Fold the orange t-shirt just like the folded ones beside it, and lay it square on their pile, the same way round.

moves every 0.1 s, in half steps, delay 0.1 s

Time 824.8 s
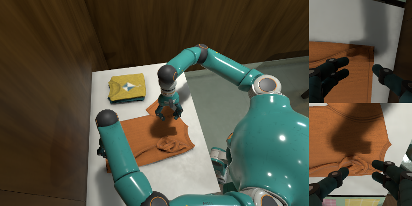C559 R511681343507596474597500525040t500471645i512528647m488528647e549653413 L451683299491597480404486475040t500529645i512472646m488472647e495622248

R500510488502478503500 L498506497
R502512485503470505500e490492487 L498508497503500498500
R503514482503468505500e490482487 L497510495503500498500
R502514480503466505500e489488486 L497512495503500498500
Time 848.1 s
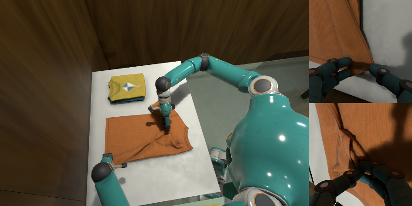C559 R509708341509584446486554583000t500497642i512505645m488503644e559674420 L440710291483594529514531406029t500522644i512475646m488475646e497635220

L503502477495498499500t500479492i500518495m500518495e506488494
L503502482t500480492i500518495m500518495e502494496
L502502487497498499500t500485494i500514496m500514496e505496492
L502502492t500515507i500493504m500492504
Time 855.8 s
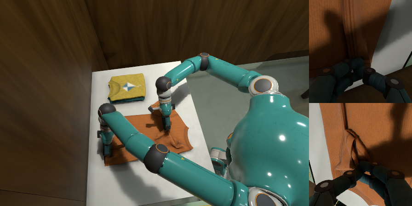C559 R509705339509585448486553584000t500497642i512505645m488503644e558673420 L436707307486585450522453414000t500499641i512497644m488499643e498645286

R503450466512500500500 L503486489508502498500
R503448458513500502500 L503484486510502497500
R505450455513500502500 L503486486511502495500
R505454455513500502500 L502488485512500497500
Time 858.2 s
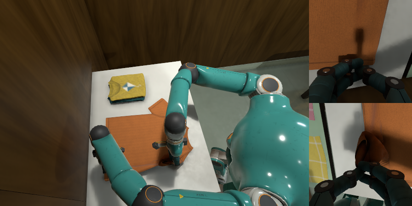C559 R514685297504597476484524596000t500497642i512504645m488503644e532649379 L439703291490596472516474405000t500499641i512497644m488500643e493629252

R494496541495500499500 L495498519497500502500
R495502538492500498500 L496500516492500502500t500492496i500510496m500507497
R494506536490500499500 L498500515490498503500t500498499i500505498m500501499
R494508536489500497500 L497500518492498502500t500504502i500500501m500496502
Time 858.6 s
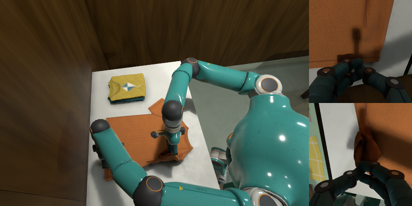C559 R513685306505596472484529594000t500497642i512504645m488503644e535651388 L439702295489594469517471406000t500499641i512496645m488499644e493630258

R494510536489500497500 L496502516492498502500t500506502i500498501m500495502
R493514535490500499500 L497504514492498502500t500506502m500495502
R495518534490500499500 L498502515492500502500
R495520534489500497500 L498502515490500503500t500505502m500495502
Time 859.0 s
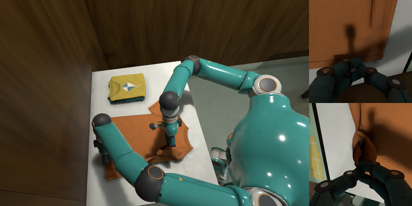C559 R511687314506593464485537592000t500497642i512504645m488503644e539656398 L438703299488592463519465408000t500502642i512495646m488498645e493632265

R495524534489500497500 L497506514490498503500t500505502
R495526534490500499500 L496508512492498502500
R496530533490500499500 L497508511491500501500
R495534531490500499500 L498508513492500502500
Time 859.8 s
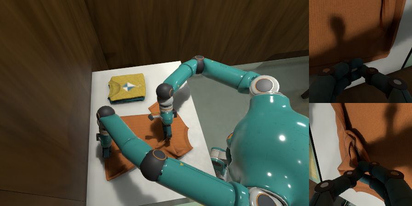C559 R509701327508586450486551585000t500497642i512503645m488503644e550670412 L437706304486586451522455414000t500502641i512497644m488497644e495640279

R498528515 L499508503t500493496i500507497m500506497
R500520512497500499500 L499506503497500502500t500501500i500502500m500501500
L498504501498498501500t500506503i500497502m500496502
Lt500505502i500497501
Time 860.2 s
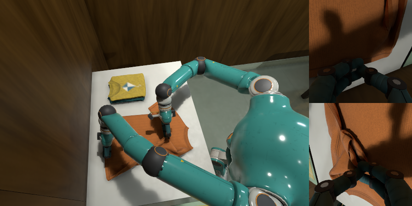C559 R509706331509584447487554583000t500497642i512503645m488503644e554675414 L436708304485584448523452415000t500503642i512497645m488496645e497643283

hold
R500500500
Lt500492496i500506497m500506497
Lt500483491i500513493m500513493
Lt500480489i500515492m500516492
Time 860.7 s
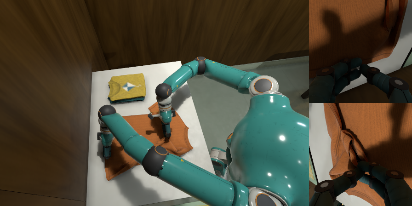C559 R509706331509584447487554583000t500497642i512503645m488503644e554675415 L436708304486584448523452415000t500504642i512496645m488495645e497644283

L501496497502500499500t500490495i500508496m500508496
L503490493506500499500t500504501i500497500m500497500
L504486488511500498500t500518504i500486503m500485503
L505482485514500496500t500514504i500490503m500490503
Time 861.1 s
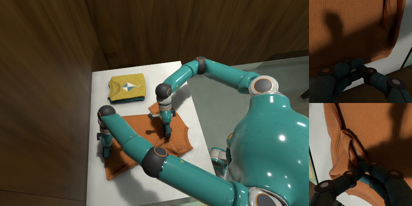C559 R509706331509584447487554583000t500497642i512503645m488503644e554675415 L437707304486585450523453415000t500502641i512496645m488496645e496642281

L507478481517498494500t500518503i500485502m500485502
L509476476519498493500t500507501i500494500m500494500
L509478473520500495500t500509501i500491500m500491500
L511482472520500495500t500503500i500496500m500496500
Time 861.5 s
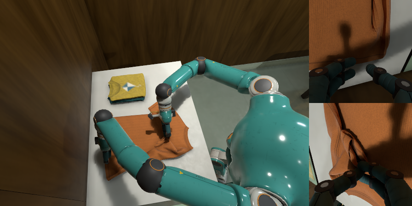C559 R509706331509584447487554583000t500497642i512503645m488503644e554675415 L438702300489591461522464409020t500520645i512483647m488482647e494634269

L511488472522498494500t500506500i500493500m500493500
L510494470521498492500i500496500m500496500
L511498468519498493500t500506500i500494500m500494500
L514498468520498495500t500503500m500497500
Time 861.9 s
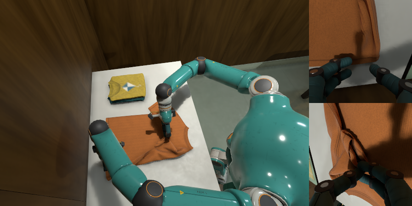C559 R509706331509584447487554583000t500497642i512503645m488503644e554675415 L441700294493597475521477405032t500525645i512476647m488476647e493629254

L514498466520498495500t500505501i500494500m500495500
L513500467520500495500
L512502469517500494500t500503500
L510500470515500493500
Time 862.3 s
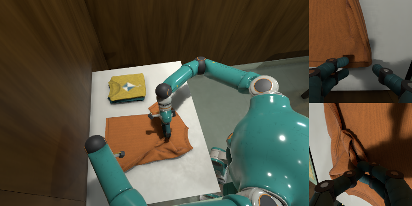C559 R509706331509584447487554583000t500497642i512503645m488503644e554675415 L444700287497599490521491403042t500530646i512471647m488471647e494628238

L507500477511498495500
L505500485508498498500
L503500493
hold
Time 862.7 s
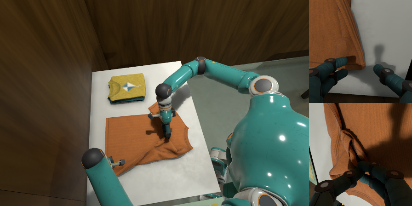C559 R509706331509584447487554583000t500497642i512503645m488503644e554675415 L446700283500600499522499402044t500531645i512469647m488470647e496628230

hold
L499504498
L501510497
L500520496
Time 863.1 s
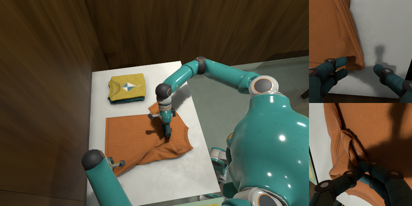C559 R509706331509584447487554583000t500497642i512503645m488503644e554675415 L446701282500600500522500402044t500531645i512469647m488470647e496628229

L499526494i500501500m500501500
L499528494t500495499i500504499m500504499e501504497
L499528494t500497500i500504500m500504500
L500528496t500495499i500504499m500504499
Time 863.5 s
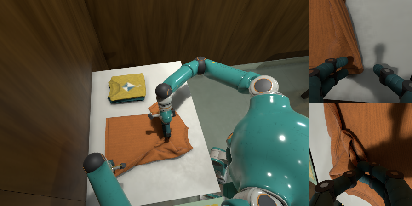C559 R509706331509584447487554583000t500497642i512503645m488503644e554675415 L446706281500600500522500402041t500530645i512471647m488472647e495630229

L499526494t500489497i500509498m500509498
L500520496t500499500i500502500m500502500
L500514496t500493499i500506499m500506499
L500506500t500501502i500500501m500500501
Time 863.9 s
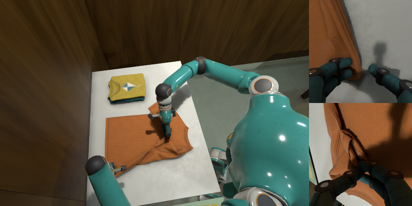C559 R509706331509584447487554583000t500497642i512503645m488503644e554675415 L445711280500600499522499402029t500523644i512477646m488478646e495632229

L499502503t500497500i500503500m500503500
L499500505t500500501i500501501m500501501
L499500505t500496500i500503500m500503500
L499502505t500489497i500508498m500508498
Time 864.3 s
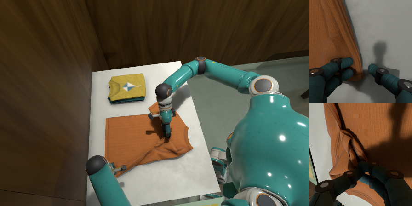C559 R509706331509584447487554583000t500497642i512503645m488503644e554675415 L445711280500600500522500402025t500521645i512479646m488480646e495632229

L499502505t500497501i500504501m500503501
Lt500497500i500503500m500503500
L499500503t500502502i500500501m500500501
L499500505t500497500i500502500m500502500
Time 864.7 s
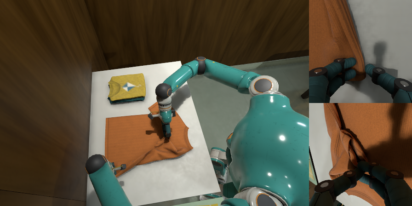C559 R509706331509584447487554583000t500497642i512503645m488503644e554675415 L445711281500600500522500402014t500516645i512484646m488485646e494632230

Lt500488495i500509497m500509497
L499500505t500479490i500516494m500515494
L499500505t500479489i500517493m500516493
L499500505t500486493m500512495
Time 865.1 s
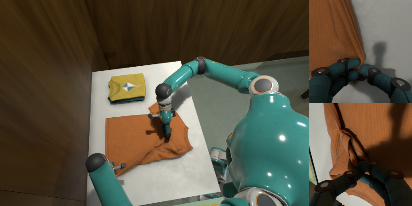C559 R509706331509584447487554583000t500497642i512503645m488503644e554675415 L445711283500600500522500402000t500505641i512493643m488492643e494632231

L500500507
L498500508
Lt500487493m500512495
L499502503i500511495
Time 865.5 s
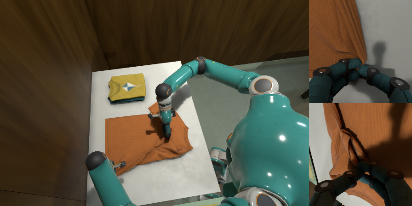C559 R509706331509584447487554583000t500497642i512503645m488503644e554675415 L444711284500600499522499402000t500505641i512493643m488492644e494633233

L499502503
hold
hold
L499496503498502501500t500486493m500513495
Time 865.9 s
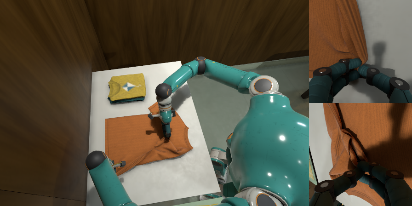C559 R509706331509584447487554583000t500497642i512503645m488503644e554675415 L444711285500600499522499402000t500505641i512493643m488493644e494633233

L498492508496502500500
L495488515490502503500
L493486519486504504500t500486492i500512495
L494484520486504504500i500513495m500514494
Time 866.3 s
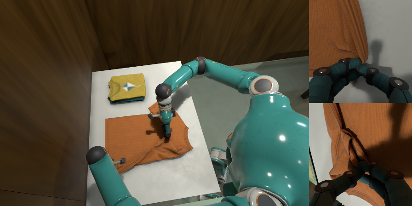C559 R509706331509584447487554583000t500497642i512503645m488503644e554675415 L443710287498600494520495402000t500505642i512493644m488493645e493632236

L494484520486504504500
L494482520484504505500t500485492
L494482520484504505500
L494484520484504505500i500513494
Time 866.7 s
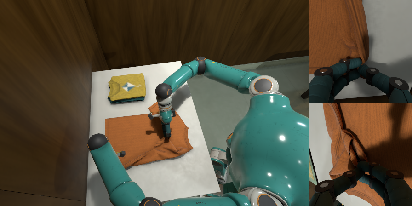C559 R509706331509584447487554583000t500497642i512503645m488503644e554675415 L442706291495598483518484403000t500505642i512494644m488493645e492631245

L495486519486504504500t500484491m500514493
L496486516488504503500m500515493
L497490511492502502500
L499496505
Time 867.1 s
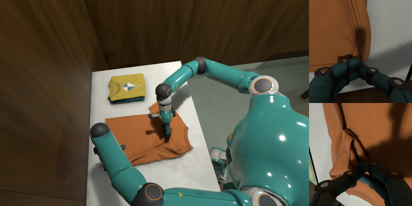C559 R509706331509584447487554583000t500497642i512503645m488503644e554675415 L441703294492596474516475404000t500505642i512494644m488493645e492630254

hold
hold
hold
hold
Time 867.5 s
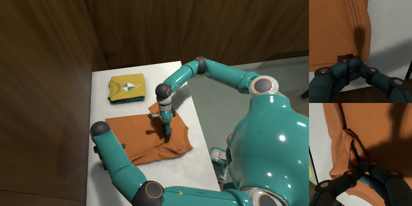C559 R509706331509584447487554583000t500497642i512503645m488503644e554675415 L441702295492596473516475405000t500505642i512494644m488493645e493630255

L500500500
hold
hold
hold
hold
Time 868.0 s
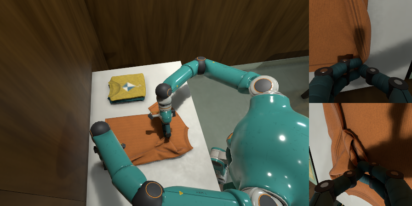C559 R509706331509584447487554583000t500497642i512503645m488503644e554675415 L441702295492596473516475405000t500505642i512494644m488493645e493630255

hold
hold
hold
hold
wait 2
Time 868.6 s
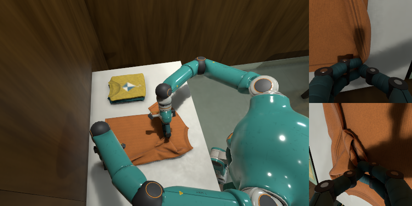C559 R509706331509584447487554583000t500497642i512503645m488503644e554675415 L441702295492596473516475405000t500505642i512494644m488493645e493630255

hold
hold
hold
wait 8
L499502503498500501500
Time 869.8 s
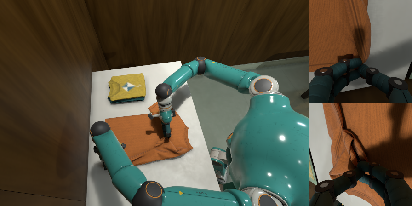C559 R509706331509584447487554583000t500497642i512503645m488503644e554675415 L441702295492596473516475405000t500505642i512494644m488493645e493630255

R498502501 L498504508494500501500
R499502503 L497506514492500502500
R500502504 L494508518490498503500
R500502504 L495508519488498503500
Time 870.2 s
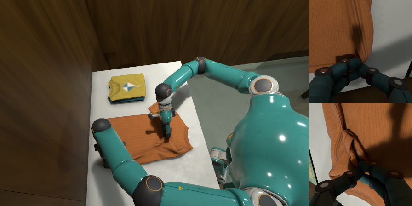C559 R509707331509584447487554583000t500497642i512503645m488503644e554675415 L440703297491595469516471406000t500505642i512494644m488493645e493631259

R500502504 L496508521488498503500
R499502505 L496510524488498503500
R500502504 L496510524486498504500
R500502504 L495510522487498506500
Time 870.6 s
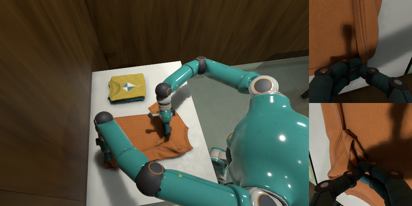C559 R509707332509584447487554583000t500497642i512503645m488503644e555675415 L439705301490591460519462409000t500505642i512494644m488493645e493635269

R500502504 L495510522489498505500
R500502504 L494510520489498505500
R500502504 L495508519488500503500
R500502504 L498506515492500502500
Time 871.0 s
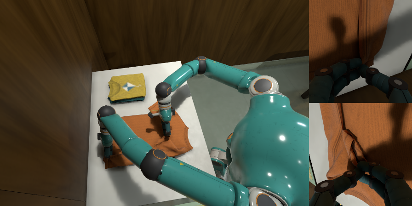C559 R509708333509584447487554583000t500497642i512503645m488503644e555675416 L438707306488586451521454414000t500505642i512494644m488493645e497643283

L499504510495500503500
L499502505
hold
hold
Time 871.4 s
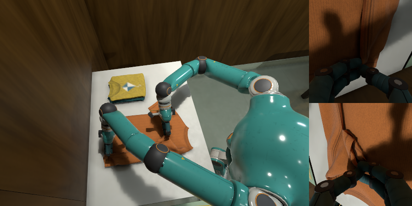C559 R509708333509584447487554583000t500497642i512503645m488503644e556676416 L438708307487585449522452415000t500505642i512494644m488493645e498645286

hold
hold
hold
hold
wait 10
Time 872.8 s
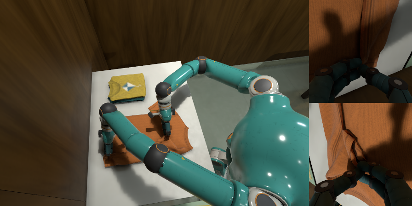C559 R509708333509584447487554583000t500497642i512503645m488503644e556675416 L438708307487585449522452415000t500505642i512494644m488494645e498645286

hold
hold
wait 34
L498500504
L494500509
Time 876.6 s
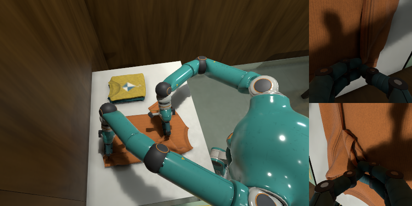C559 R509708333509584447487554583000t500497642i512503645m488503644e556675416 L438708307487585449522452415000t500504642i512494644m488494645e498645286

L494500513
L496500512
L497500511
L498500508
